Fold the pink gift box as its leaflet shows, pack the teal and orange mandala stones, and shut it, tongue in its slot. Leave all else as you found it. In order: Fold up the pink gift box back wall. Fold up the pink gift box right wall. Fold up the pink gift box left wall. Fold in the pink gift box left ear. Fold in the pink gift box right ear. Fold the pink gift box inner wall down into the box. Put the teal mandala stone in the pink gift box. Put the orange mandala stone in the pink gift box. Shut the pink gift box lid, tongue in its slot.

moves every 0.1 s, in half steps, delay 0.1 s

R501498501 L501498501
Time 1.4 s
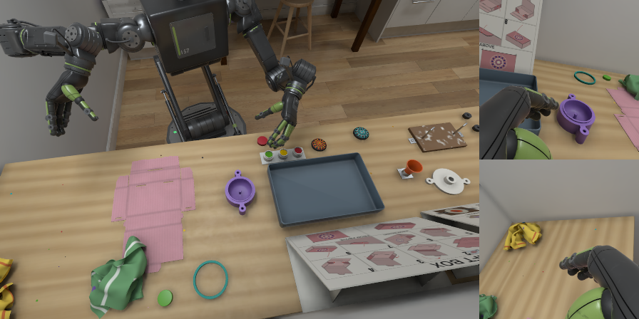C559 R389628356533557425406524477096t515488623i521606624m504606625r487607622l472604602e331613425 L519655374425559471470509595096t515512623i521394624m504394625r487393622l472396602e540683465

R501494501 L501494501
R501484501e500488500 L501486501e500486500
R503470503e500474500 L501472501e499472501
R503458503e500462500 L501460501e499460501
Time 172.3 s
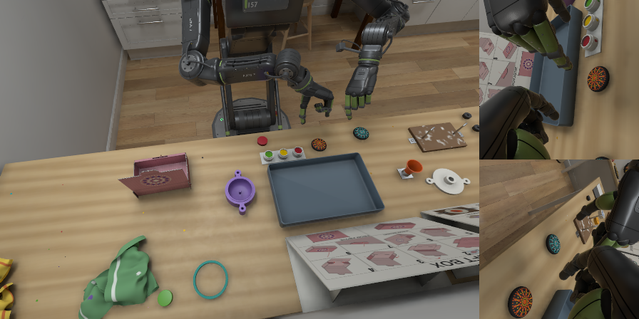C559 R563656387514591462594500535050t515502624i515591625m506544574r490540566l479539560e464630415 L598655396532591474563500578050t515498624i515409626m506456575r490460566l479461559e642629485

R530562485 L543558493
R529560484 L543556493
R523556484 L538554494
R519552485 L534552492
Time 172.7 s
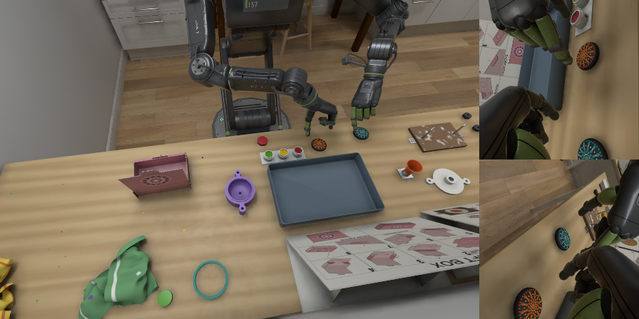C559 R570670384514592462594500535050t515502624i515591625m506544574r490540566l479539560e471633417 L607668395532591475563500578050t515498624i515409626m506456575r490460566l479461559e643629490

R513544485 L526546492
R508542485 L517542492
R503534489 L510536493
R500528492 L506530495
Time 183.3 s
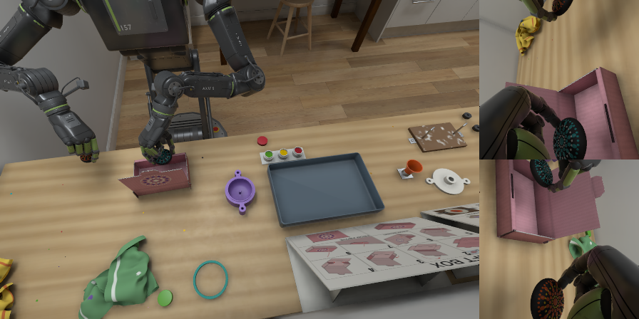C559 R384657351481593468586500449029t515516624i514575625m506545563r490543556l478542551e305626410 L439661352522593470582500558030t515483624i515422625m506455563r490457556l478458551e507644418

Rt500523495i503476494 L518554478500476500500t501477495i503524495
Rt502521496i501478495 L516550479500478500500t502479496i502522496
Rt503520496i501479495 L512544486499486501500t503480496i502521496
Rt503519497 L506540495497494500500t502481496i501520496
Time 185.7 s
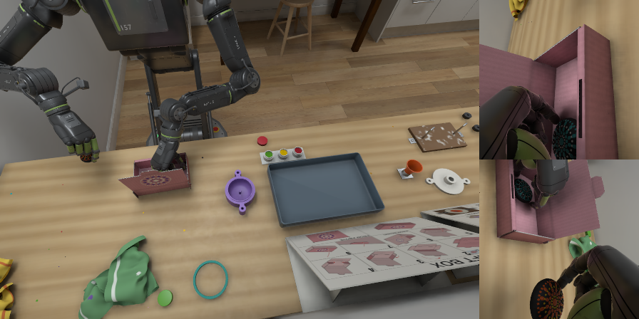C559 R384657351481593468586500449030t514515624i515575625m506545563r490543556l478542551e305626410 L443681346527593474569500572040t515491624i514415625m506457573r490459562l478460557e504651423

L498452510m500500501r500500502
L500444514l500500501
L502436520500498503500r500500502
R507498502 L508432523500496506500
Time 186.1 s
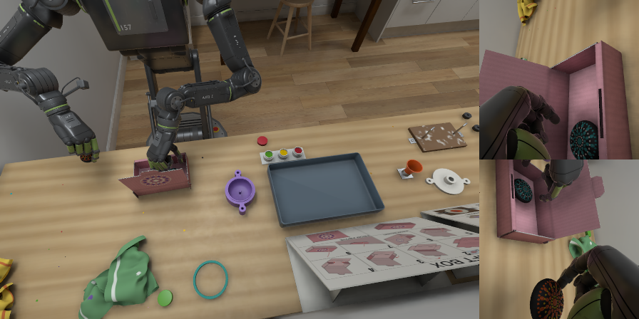C559 R384657351481593468586500449030t514515624i515575625m506545563r490543556l478542551e305626410 L443671348527593474569500572040t515491624i514415625m506456574r490459564l478460558e505649421

R534502498 L526442522498490513500r500501501l501501501
R564508495500502500500 L548458518497482523500r500501501
R578510492 L560474514496478528500
R579508494500502500500 L562482513496478528500
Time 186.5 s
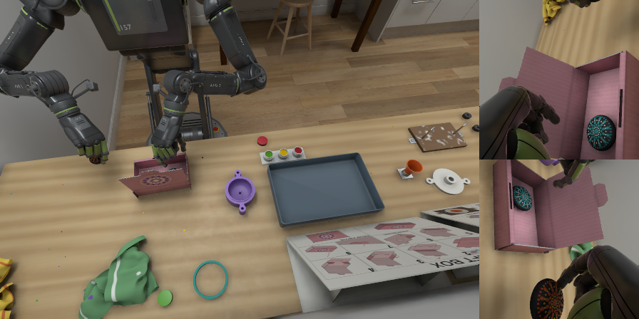C559 R392659350481593468585500448030t514515624i515575625m506545563r490543556l478542551e311630406 L449660352517595474561510578040t515491624i514415625m506456574r490460565l479461560e510648424

R578510495500504500500 L559486513496480528500
R577510494 L558486512496480528500
R577510494 L558486512496478528500
R577508494497502500500 L559486510495478527500
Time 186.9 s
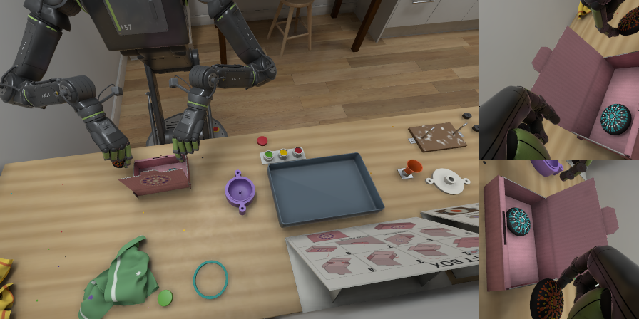C559 R409662348480593469584501446030t514515624i515575625m506545563r490543556l478542551e327637397 L461657354501596473545524586040t515491624i514415625m506456574r490460566l479461560e519649436

R577510494 L558486512495478527500
R571508493500502500500 L558486512496478528500
R544504497 L556486510496478528500
R514500500 L556488510496480525500
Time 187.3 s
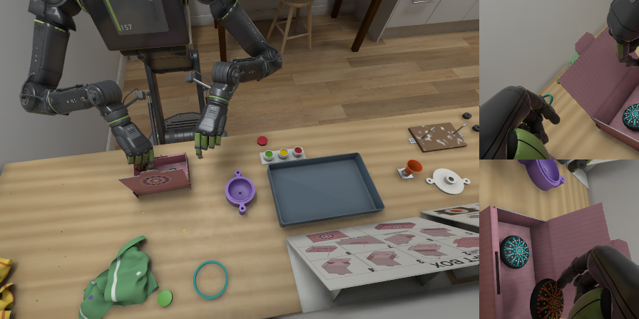C559 R425664347479593469584501445030t514515624i515575625m506545563r490543556l478542551e343641392 L473654356485594469524534591040t515491624i514415625m506456574r490460566l479461560e525649449

L555486511496480525500
L553486513496478528500
L555488511496478528500
L552490511496480525500
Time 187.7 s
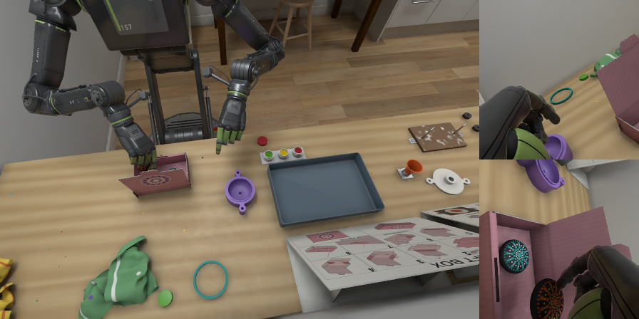C559 R425664347479593469584501445030t514515624i515575625m506545563r490543556l478542551e344641391 L485652358471589463502539592040t515491624i514415625m506456574r490460566l479461560e529648461

L532492508498488516500
hold
hold
hold
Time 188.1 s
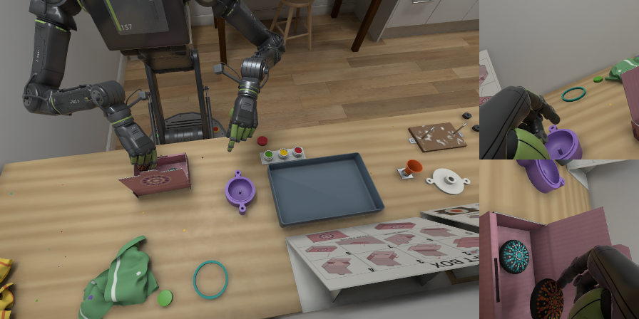C559 R425664347479593469584501445030t514515624i515575625m506545563r490543556l478542551e344641391 L491651359466585460492540591040t515491624i514415625m506456574r490460566l479461560e529648468

hold
hold
hold
R496498501 L494498500
hold
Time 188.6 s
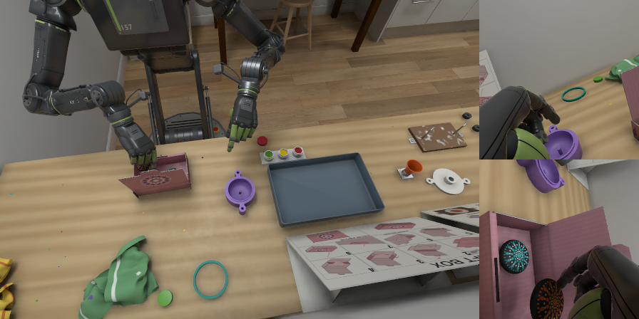C559 R425664347479593469584501445030t514515624i515575625m506545563r490543556l478542551e344641391 L491651359466585460492540592040t515491624i514415625m506456574r490460566l479461560e529648468

hold
hold
R500518492
R500540483499502499500
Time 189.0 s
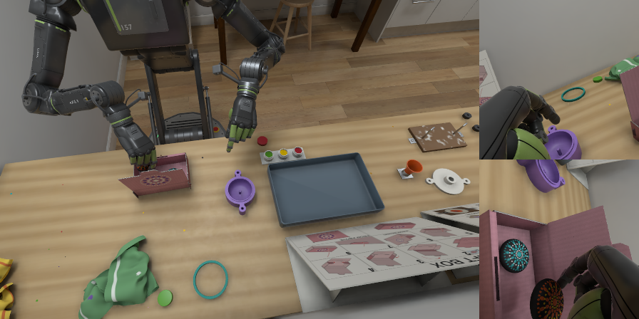C559 R425664346479593469584500445030t514515624i515575625m506545563r490543556l478542551e344641392 L490651359466585460492540592040t515491624i514415625m506456574r490460566l479461560e529648467

R500548483
R500544486
R500540492
R500536494t503518497i501483496
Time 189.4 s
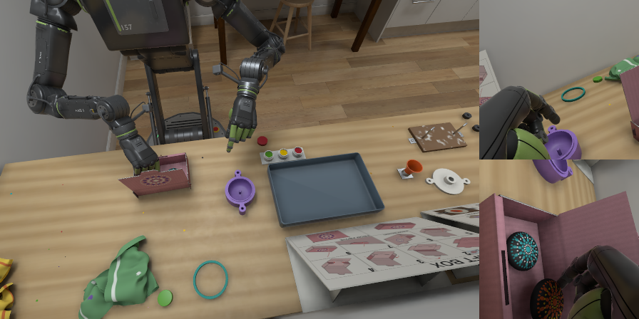C559 R426675343479593469583500444030t514515624i515575625m506545563r490543556l478542551e344644394 L490651359466585460492539592040t515491624i514415625m506456574r490460566l479461560e529648467

R500530497
R499526499
R499520501
R499514501
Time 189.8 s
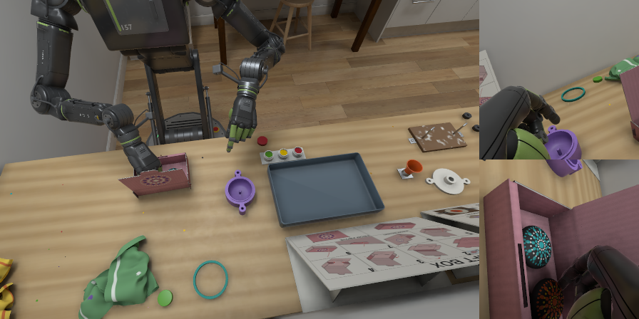C559 R426682342479593469583500445030t516515624i514575625m506545563r490543556l478542551e345646396 L490651359466585460492539592040t515491624i514415625m506456574r490460566l479461560e529648467

Rt500518497i503483497
hold
hold
Rt500513498i501487498
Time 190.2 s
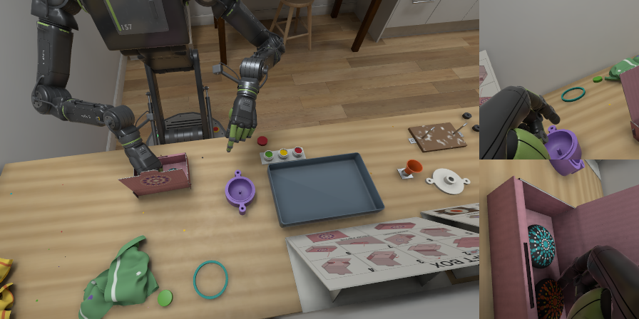C559 R426683342479593469583500445030t515515624i515575625m506545563r490543556l478542551e345647396 L490651359466585460492540592040t515491624i514415625m506456574r490460566l479461560e529648467

R497498500t500504500i500495500
Rt501499500i500501500
Rt500497500i500503500
Rt500495500i500505500
